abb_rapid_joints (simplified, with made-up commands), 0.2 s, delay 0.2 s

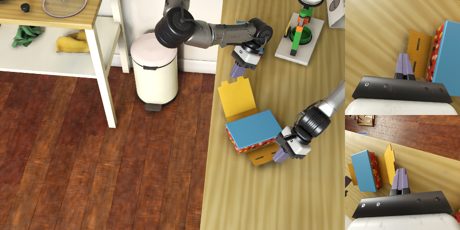R joints 80 4 -120 121 53 -104 11, 342 -31 93, 46 -35 -81, -85 -45 -28, 0. L joints 79 28 -116 72 -73 25 -30, 639 128 43, 29 -48 -83, -88 -48 -3, 0. Torso joints 464. Base. Camera 1450 -71 1354, -58 -10 -81, -13 99 -3
T_ROB_R: MoveAbsJ [79.6,4.2,-120.3,120.6,52.9,-103.6,11.1], v10, fine, tool0;
T_ROB_R: g_MoveTo 0.0;
T_ROB_L: MoveAbsJ [78.6,28.2,-115.7,71.6,-72.8,24.9,-30.1], v10, fine, tool0;
T_ROB_L: g_MoveTo 0.0;
Set_torso [464.2];
Set_base [0.0,0.0,0.0];

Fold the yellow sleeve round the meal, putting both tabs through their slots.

T_ROB_R: MoveAbsJ [80.1,4.3,-120.3,121.0,51.0,-103.8,12.2], v10, fine, tool0;
T_ROB_R: g_MoveTo 1.0;
T_ROB_L: MoveAbsJ [78.3,28.3,-115.1,71.5,-72.0,25.4,-30.7], v20, fine, tool0;
